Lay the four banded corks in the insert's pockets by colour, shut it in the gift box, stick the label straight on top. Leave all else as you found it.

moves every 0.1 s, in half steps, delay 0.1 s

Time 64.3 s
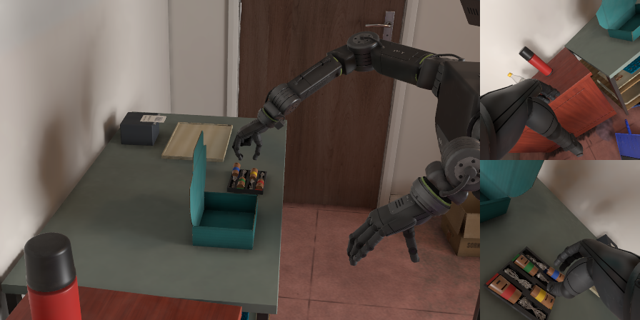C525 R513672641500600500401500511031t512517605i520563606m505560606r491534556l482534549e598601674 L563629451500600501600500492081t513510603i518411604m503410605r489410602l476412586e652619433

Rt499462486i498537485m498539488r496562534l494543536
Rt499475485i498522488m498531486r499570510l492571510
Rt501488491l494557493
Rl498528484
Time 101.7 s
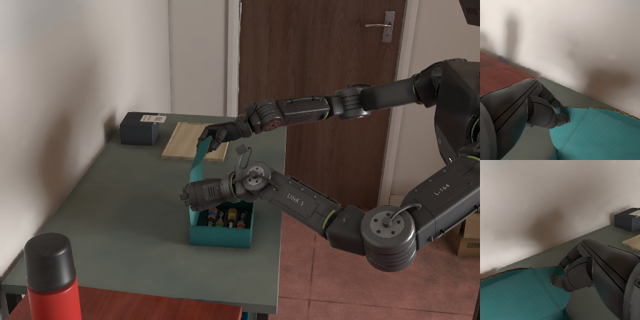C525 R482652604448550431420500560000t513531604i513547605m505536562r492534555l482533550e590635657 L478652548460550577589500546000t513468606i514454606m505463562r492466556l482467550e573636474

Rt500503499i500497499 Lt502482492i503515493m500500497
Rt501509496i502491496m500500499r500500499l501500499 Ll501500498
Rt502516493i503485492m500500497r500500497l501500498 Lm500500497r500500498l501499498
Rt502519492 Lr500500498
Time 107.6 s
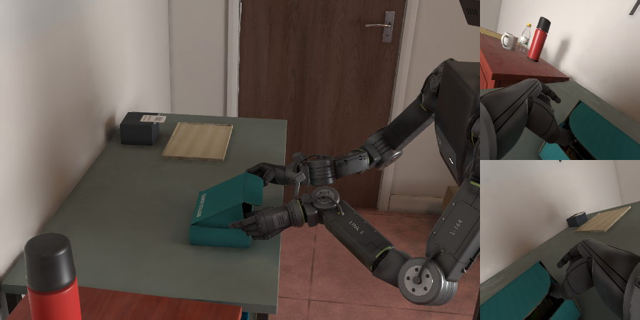C525 R512672598415538462456492590020t513517604i512562606m506537563r492534556l482532550e613666645 L508672550421538549556508583037t513495604i512427605m505463562r491466555l482467550e601671490

R540466570516470491500e537434612 L516498454479526502500
R534444561520462489500e524412618 L505496448469542505500
R527428541521458487500 L498496443459554505500
R521412518523454486500 L488494443452562506500e480408374
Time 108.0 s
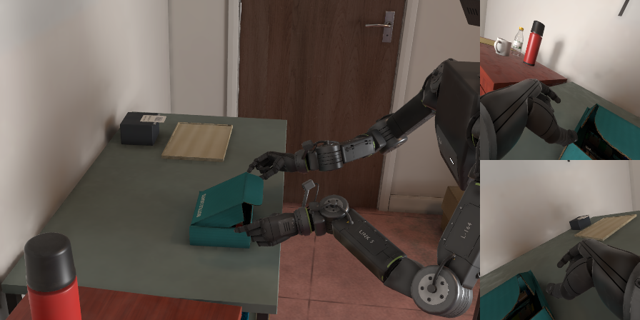C525 R518668608422544455445488583020t513517604i512562606m506537563r492534556l482532550e619658660 L511672543427542554565517574037t513495604i512427605m505463562r491466555l482467550e604668477

R514400499523452486500 L477494449448566505500e469396389
R511398484525450486500 L463496459446568505500e453390412
R508400469525448486500 L449494469446570505500e440386438
R502414454525448484500 L439494477446570507500e423378462
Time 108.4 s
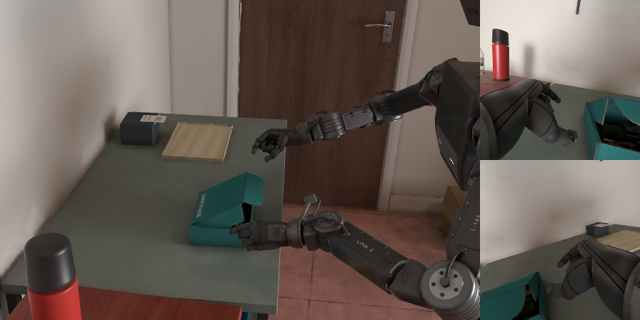C525 R521654609439556443425484564020t513517604i512562606m506537563r492534556l482532550e617642673 L508673536447557563585535540037t513495604i512427605m505463562r491466555l482467550e599653459

R493428438525448484500 L432492484448570507500
R484450418525446484500 L429492487448570507500
R475468400527446485500 L427492487448568507500
R469482387527446486500 L427492489450562507500
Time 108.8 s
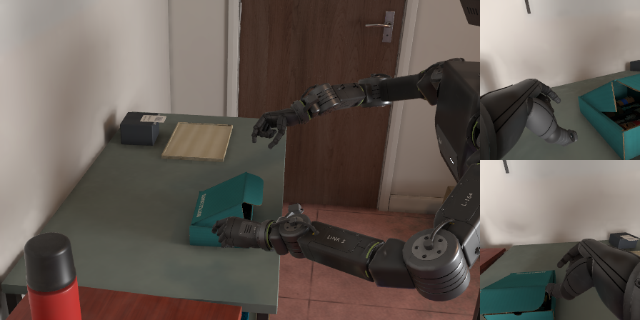C525 R521643600462568438409484538020t513517604i512562606m506537563r492534556l482532550e608631674 L499674534469574560590543493037t513495604i512427605m505463562r491466555l482467550e586634456

R468490381527446486500 L428494493454554506500
R470494383525448486500 L427506511464540506500
R473494392523452486500e409466419 L429522534473528503500
R474494404520458489500e421464421 L439536556
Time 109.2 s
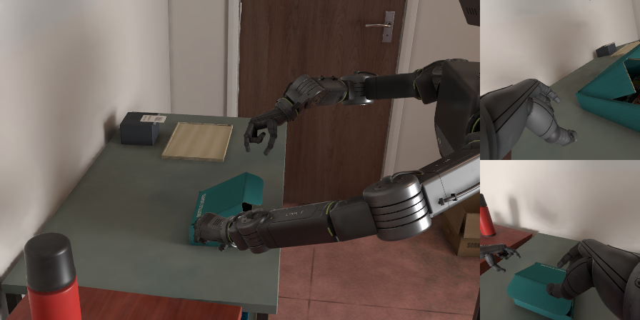C525 R516642582486580441401488508020t513517604i512562606m506537563r492534556l482532550e592627664 L488675534484586548580540455037t513495604i512427605m505463562r491466555l482467550e570613467

R478494417518466491500 L453542571
R484496432514472492500 L474538568496502501500
R489498447511480494500 L489528559
R494498466507486497500 L501516539
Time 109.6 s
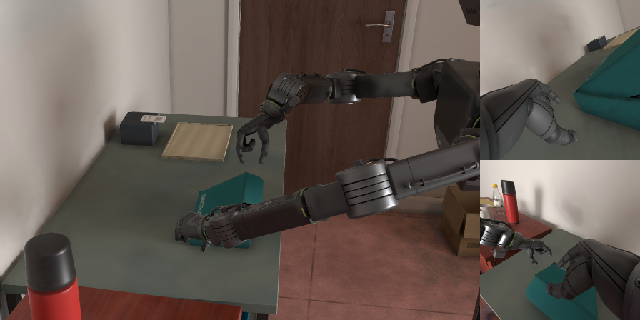C525 R513642568503586448401495487020t513517604i512562606m506537563r492534556l482532550e581622653 L479681543487589543576537447037t513495604i512427605m505463562r491466555l482467550e562616485

hold
L505502509
R502498498
L504500503
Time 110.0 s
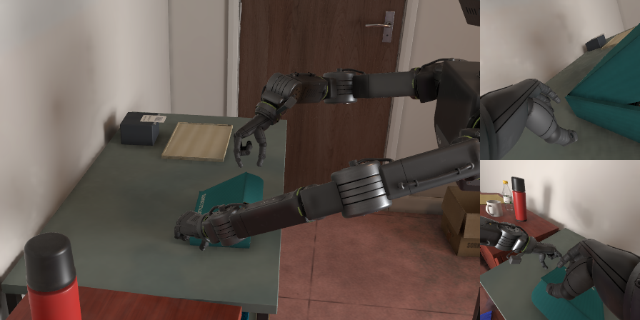C525 R512642564507587451402497480020t513517604i512562606m506537563r492534556l482532550e578621648 L478683547486589543576537447037t513495604i512427605m505463562r491466555l482467550e561619488

hold
R502508498 L505500507
R503524494500502502500 L507500518500502500500
R502546488499502506500 L512502526
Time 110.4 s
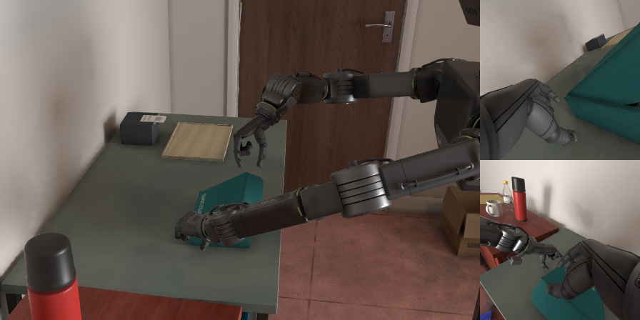C525 R512642564507587451402497480020t513517604i512562606m506537563r492534556l482532550e578621648 L479683548486589543576537447037t513495604i512427605m505463562r491466555l482467550e561619489

R501564484501504508500 L515502531500504500500
R501572482501504508500 L518502526
R501572484501504508500 L520500516
R500564488 L517498507
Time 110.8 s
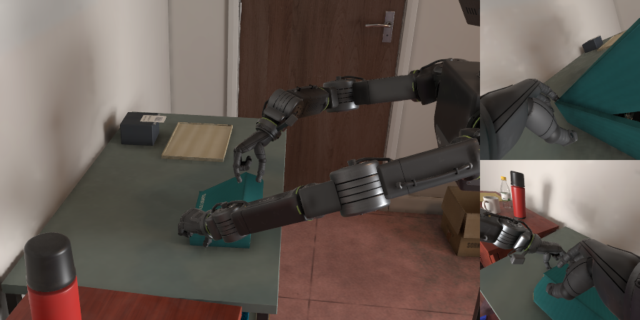C525 R511652561503587451402493482020t513517604i512562606m506537563r492534556l482532550e579626647 L480684552487589543575537445037t513495604i512427605m505463562r491466555l482467550e561619490

R499550492e504522491 L512496502
R499536496500500510500e505518497
R500524498502500525500
R502516500504500537500
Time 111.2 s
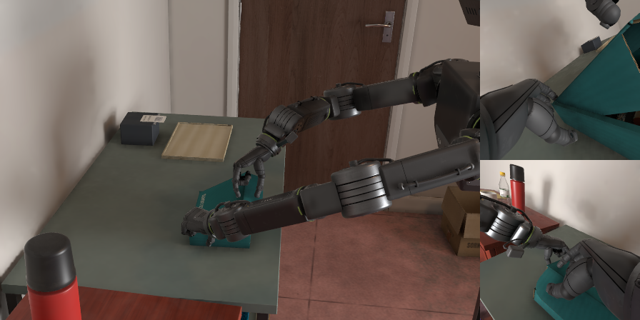C525 R511660560499587451402489483020t513517604i512562606m506537563r492534556l482532550e580631646 L482684553487589543575537445037t513495604i512427605m505463562r491466555l482467550e561619489

R504512501504500543500
R504512501503500541500
R502512500504500537500
R498514500503500531500t499501500
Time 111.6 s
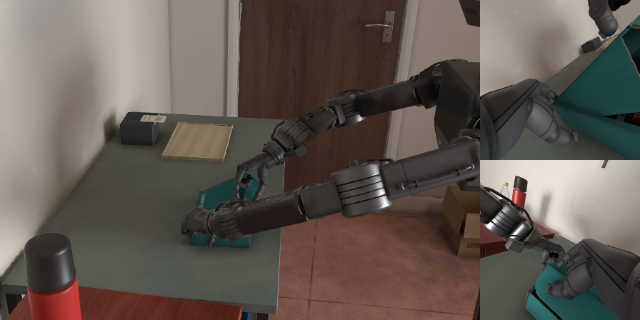C525 R510662560480586453407468482020t513516604i512562606m506537563r492534556l482532550e583636647 L482684553487589543575537445037t513495604i512427605m505463562r491466555l482467550e561619488

R496514501501500527500
R494512501501500518500
R489510502
R489514502501502506500
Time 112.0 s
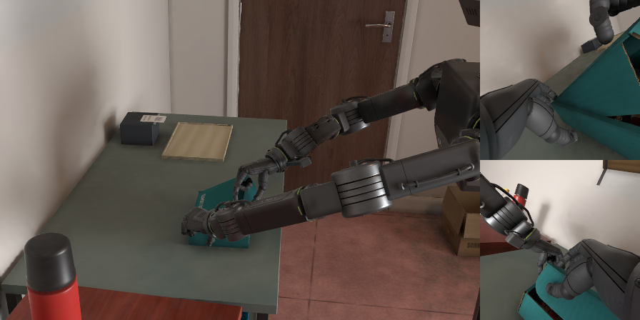C525 R509664560468583454412456482020t513516605i512562606m506537563r492534556l482532550e587642647 L482684553487589543575537445038t513495604i512426605m505463562r491466555l482467550e561619489

R489518502
R494522501501500504500t498502500
R496524499501500506500
R500526500501500508500 Li501502501
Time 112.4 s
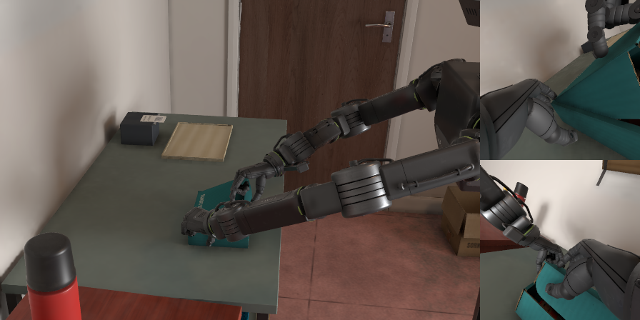C525 R507667560466583455413455482021t513516605i512562606m506537563r492534556l482532550e587644646 L482684553487589543575537445038t513495604i512425605m505463562r491466555l482467550e561619489

R506526501500500512500 Li501503501
R508524499500500510500t497503500
R510520500e513516496 Li502504500
R508516499e507508497
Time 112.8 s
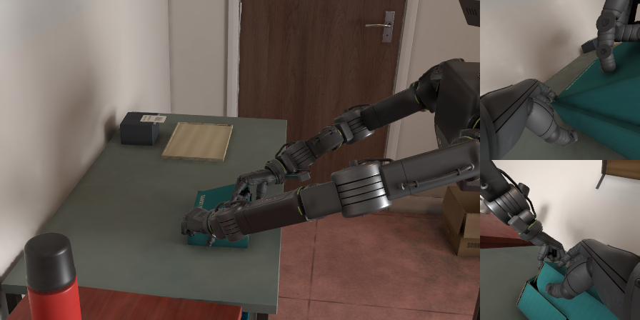C525 R508671560462581455415450482020t513516605i512562606m506537563r492534556l482532550e590648645 L482684553487589543575537445038t513495604i512424605m505463562r491466555l482467550e561619489

Rt498503499 Li502505500
hold
hold
hold
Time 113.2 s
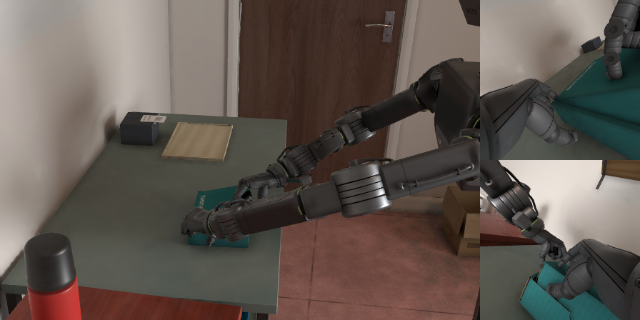C525 R508673560462581455416450482020t512517604i512562606m506537563r492534556l482532550e591649645 L482684553487589543575537446038t513495604i513426605m505463562r491466555l482467550e561619489

R506502499499500486500t498502499i500501499
R512506500497500471500t498501499
R512508500497500461500 Li500505500
R510512500496500455500t499501500
R506512501496498453500t501499501
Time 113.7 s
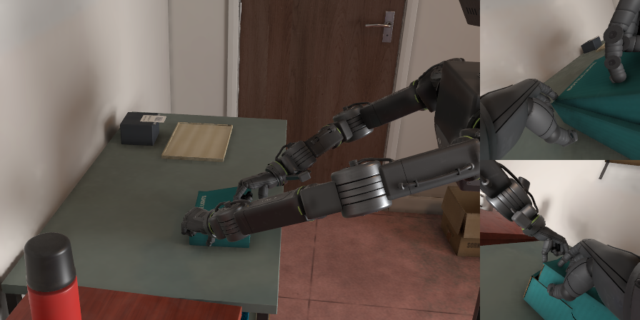C525 R510674560471584454410460483020t511517604i512564605m506537563r492534556l482532550e589646646 L482684553487589543575537445037t513495604i513428605m505463562r491466555l482467550e561619489

R504512501496498455500t502498501i501499501 Li500500501
R502512500497498461500i501498501
R502510500497500469500e473466489 Li500498500
R502510500498500477500i500498500 Li500497499
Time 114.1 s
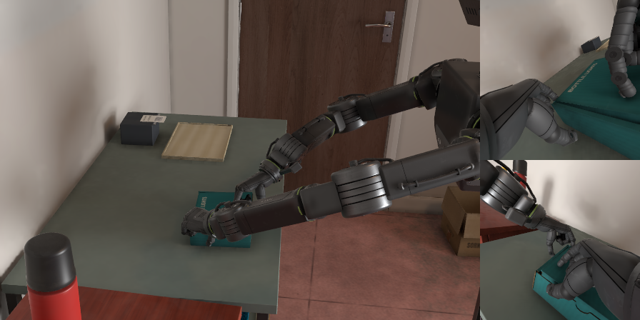C525 R511676560493587452403482483022t512516605i513564606m506537563r492534556l482532550e584639645 L482684553487589543575537445036t513495604i513429606m505463562r491466555l482467550e561619489

R502508500500500486500
R502504500499500492500i499498500
hold
hold
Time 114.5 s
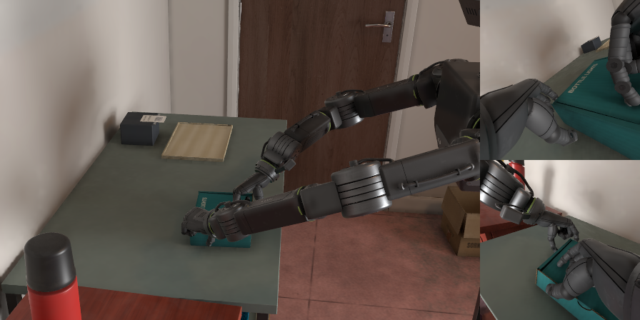C525 R511678560502587451402492483022t512516605i513564606m506537563r492534556l482532550e581636644 L482684553487589543575537445037t513495604i513426605m505463562r491466555l482467550e561619488

Ri499498499
hold
hold
R508482501t500498500i499499500 L500486498t500502500i500499500
R512456502 L499474494
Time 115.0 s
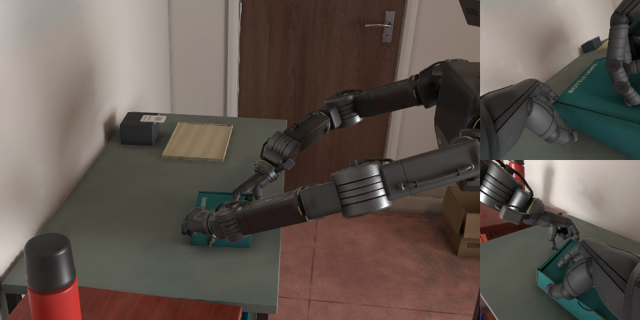C525 R511678560502587451402493483022t512516605i513564605m506537563r492534556l482532550e581636644 L482684553487589543575537445037t513495604i513426605m505463562r491466555l482467550e561619489

R518426513504504503500i500501500 L498460487
R523410529507508507500 L501450484
R530414562514518515500 L504442478498498500500
R533430597518526522500 L509438475496498499500
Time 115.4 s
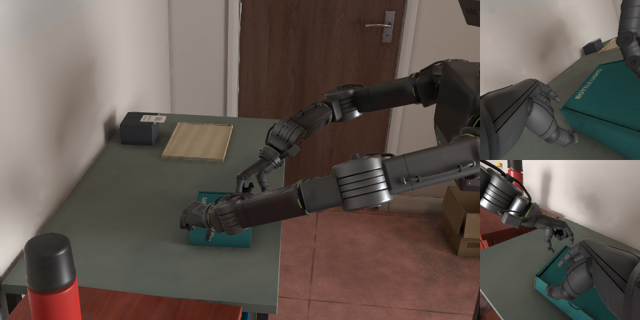C525 R514667563499588453401491485024t512514605i512564605m506537563r492534556l482532550e582632648 L481678551487589543575537445039t513496604i513425605m505463562r491466555l482467550e561615486

R538444629523536529500i500501500e556478587 L520440465490496498500
R541454647527540531500e567480589 L534442457486494498500
R541460658531544534500e574480586 L546444449482492499500
R541462660532546536500e577482579 L555446445480490498500
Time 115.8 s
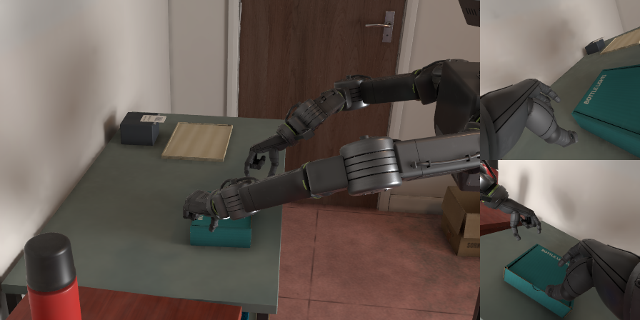C525 R519658583478592467403477502024t512514605i512565605m506537563r492534556l482532550e589629661 L484668545486591538577534446040t513496604i513425605m505463562r491466555l482467550e562603481

R540462662532546536500 L559448441480490498500
R539464655531544534500 L560450440480490496500
R533470632525538529500 L550458450482490497500
R526476602520530522500 L540470460486492498500e524438490
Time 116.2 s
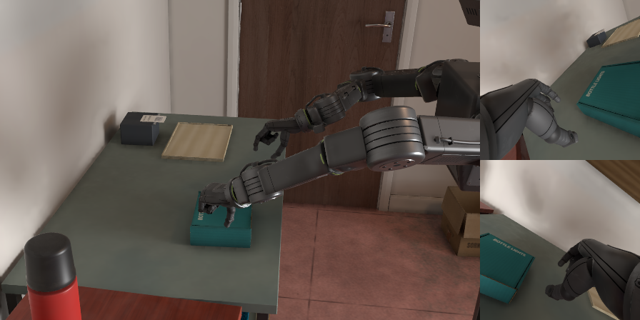C525 R524652610455589490412457520024t512514605i512565605m506537563r492534556l482532550e603626673 L493660536485595527580528447040t513496604i513425605m505463562r491466555l482467550e567587473

R520482579517524517500 L530478469488494498500e521462485
R516484568516520515500 L527482472489496496500e519476483
R517486566516520515500 L527482474489498496500
R521482589518526522500 L534478471489496496500
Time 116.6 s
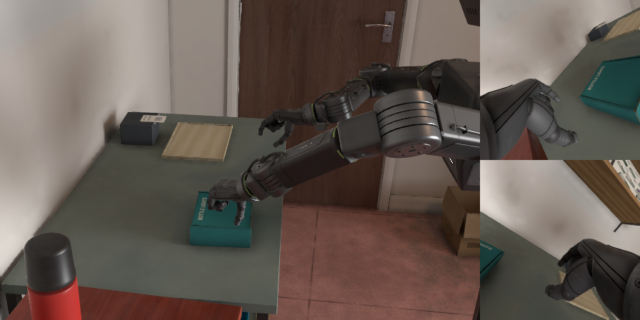C525 R527649623446584505420447527024t512514605i512565605m506537563r492534556l482532550e611624679 L498656530484597521582524448040t513496604i513425605m505463562r491466555l482467550e572580470

R528476615524534527500 L536472468488496498500e530478471
R530474625523536529500e569508522 L539472466488494498500e531484465
R530474619524534527500e573534513 L536474468488494498500e531490465
R523480598520528522500e562542505 L531478473490496498500e526494470
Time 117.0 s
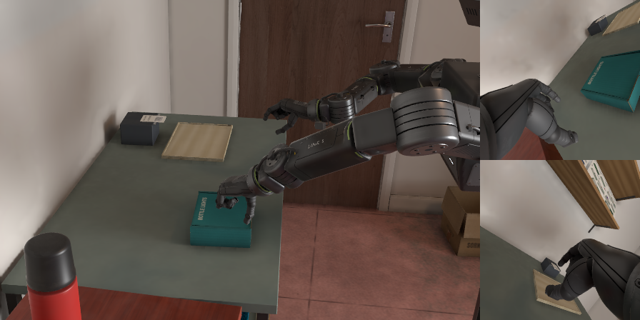C525 R530645641438574524433433532024t512514605i512565605m506537563r492534556l482532550e619623683 L503652525485598514584520449040t513496604i513425605m505463562r491466555l482467550e577577465

R517484576517524517500e547536500 L526484480492498499500e520498477
R512490549e529524499 L517490487494498499500
Re513514498
hold
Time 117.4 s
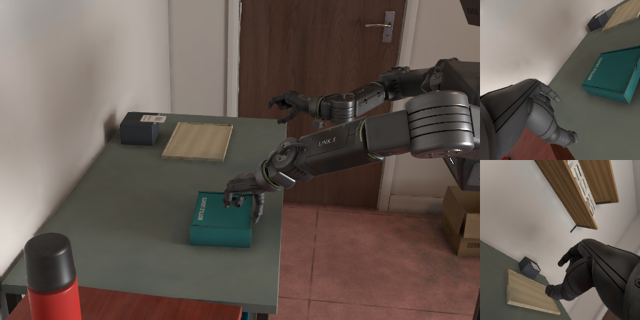C525 R533643653435566537443425534024t512514605i512565605m506537563r492534556l482532550e628628684 L506650521485598510585518450040t513496604i513425605m505463562r491466555l482467550e581576460

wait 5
L502498498
hold
hold
hold
L502500498 B501498500
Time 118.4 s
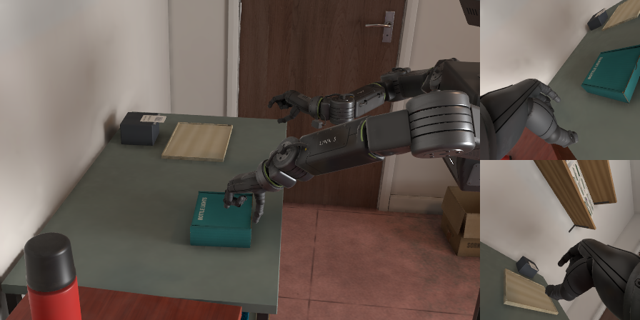C525 R533643654435566538444425534024t512514605i512565605m506537563r492534556l482532550e629629683 L506650521485599509585517450040t513496604i513425605m505463562r491466555l482467550e581576460

B506493500
B513484500
B520475500
B527467499
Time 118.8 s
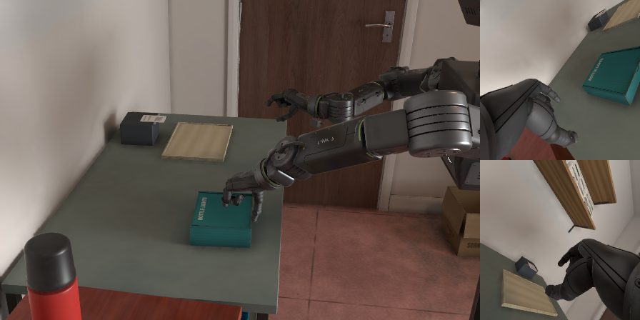C525 R531642656435565539444424533024t512514605i512565605m506537563r492534556l482532550e626629687 L505650523485598510585518450040t513496604i513425605m505463562r491466555l482467550e578576463

B533460499
B536455499
B539451499
B541449499
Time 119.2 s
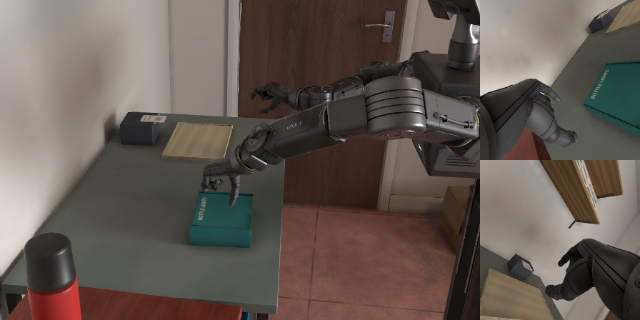C525 R518643676435566538444425534024t512514605i512565605m506537563r492534556l482532550e615629705 L492650543486599509585517450040t513496604i513425605m505463562r491466555l482467550e566576481

B541449500
L502498500 B540451500
B538454499
B534458499
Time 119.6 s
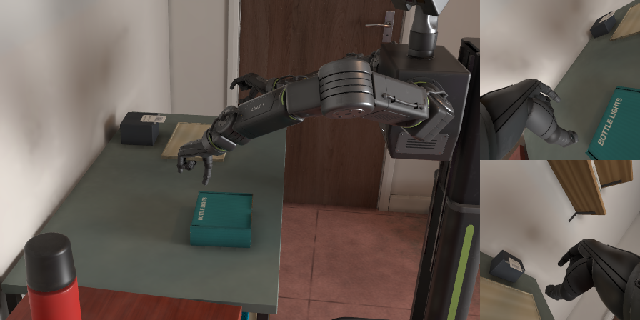C525 R503643700435566538444425534024t512514605i512565605m506537563r492534556l482532550e599629728 L476650567486599509585517450040t513496604i513425605m505463562r491466555l482467550e550576505

B529464499
B523472500
B516480500
B509489500
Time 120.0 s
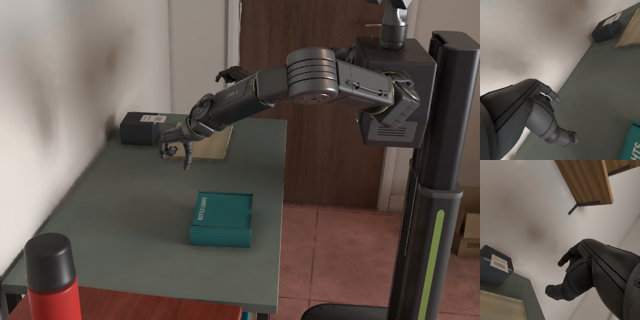C525 R491643717435566538444425534024t512514605i512565605m506537563r492534556l482532550e588629745 L464650584486599509585517450040t513496604i513425605m505463562r491466555l482467550e539576522

hold
hold
hold
hold
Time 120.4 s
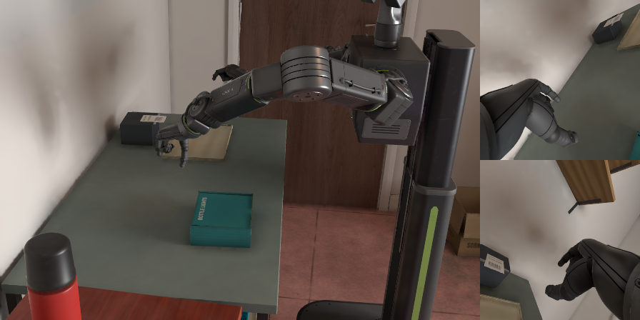C525 R490643719435566539444425534024t512514605i512565605m506537563r492534556l482532550e586629748 L463650586485599509585517450040t513496604i513425605m505463562r491466555l482467550e537576524

hold
Lt503499501i500497500m500500501
Lt524485500i501487498m499499512r500501503l500500501
Lt543464490i504474492m498480536r499496524l500500511
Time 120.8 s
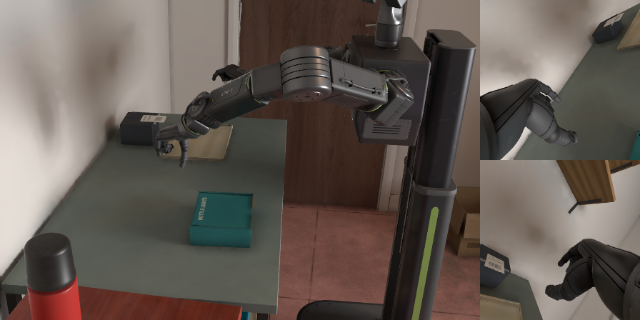C525 R490643720435566539444425534024t512514605i512565605m506537563r492534556l482532550e586629748 L462650587486599509585517450040t513496605i513425605m505463562r491466555l482467550e537576525

Lt543445474i507464482m498437538r496465545l495485532
Lt517437462i508469480m499412509r495420528l486450532
Lt493450467m500430486r495418500l484433509
Lt485471480i503492492l489450492
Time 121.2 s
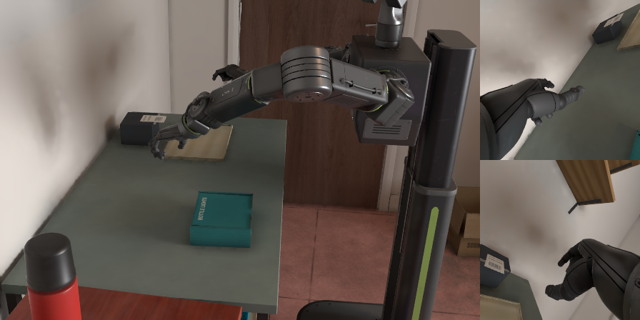C525 R490643720435566539444425534024t512514605i512565605m506537563r492534556l482532550e586629748 L463650587486599509585517450035t564443582i520387589m503404605r489430602l477451584e537576525

Lt494490491i500501501m500496496r500490493l496481490
Lt496502502i495517515m500519512r500507505l498496496
Lt495515510i492544525m500556516r501535515l500513507
Lt486527511i494565519m501580489r504570499l508544509
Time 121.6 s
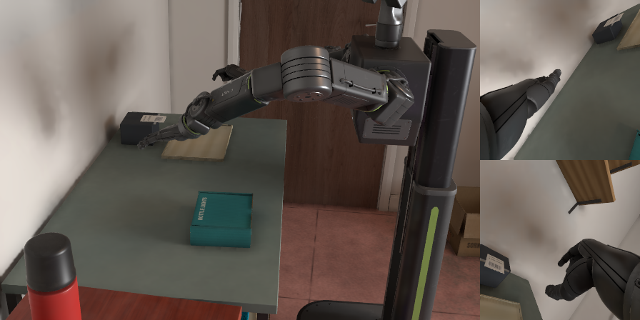C525 R490643720435566539444425534024t512514605i512565605m506537563r492534556l482532550e586629748 L463650587486599509585517450021t551416563i521385588m503379593r486385589l466402577e537576525

Lt477536504i497557507m502565465r505571469l515562485
Lt476532496m502532464r504544458l513548469
Lt482522496i500513498l510519470
Lt491509497i500505499m500502494l503503486
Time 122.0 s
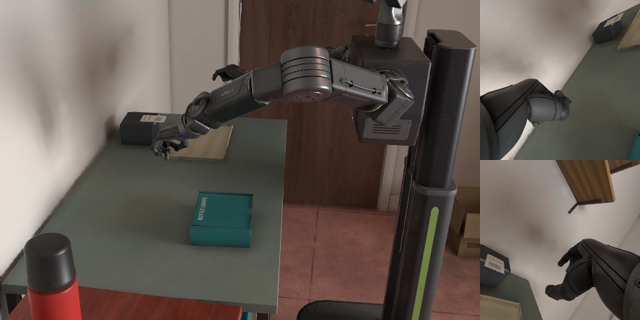C525 R490643720435566539444425534024t512514605i512565605m506537563r492534556l482532550e586629748 L463650587486599509585517450000t528451572i514452606m505462571r491465569l478465567e537576525

Lt496504498m500500495r500500495l501501495
R494500501500496498500t500505500i500495500 Lt498503498l500500496
R479504506499490496500 Li500501500
R453512512497482491500t500505500i500495500 Li500503499r500500499
